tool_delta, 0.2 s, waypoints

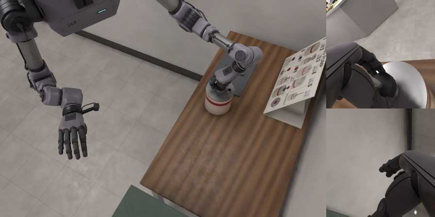R -305 776 324, 17 46 -87, 25 -87 -42, 96, tips 15 -12 123, 26 105 124, 5 106 125, -16 106 122, -40 102 103. L 208 1064 781, 0 100 -1, 99 0 14, 42, tips 14 -18 124, 23 -74 125, 5 -75 125, -12 -43 56, -28 -40 51. Base. Camera 1240, -6 85 52, 100 7 0

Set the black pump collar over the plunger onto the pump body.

R500500500500500500500 L500499499500500500487t500499500i500500500m500500500r500500500l500500500
